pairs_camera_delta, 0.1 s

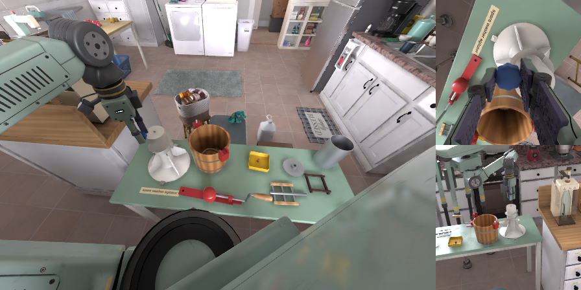R -247 -34 459, 0 63 78, -39 -72 57, 30. Base. Camera 1220, 0 -63 -78

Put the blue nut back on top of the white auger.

position x=+10 y=-43 z=+8 rotation rx=-0.1 ry=-8.3 rz=-10.4 grip=-30 | base forward=+0 left=+0 turn_left=+0.0
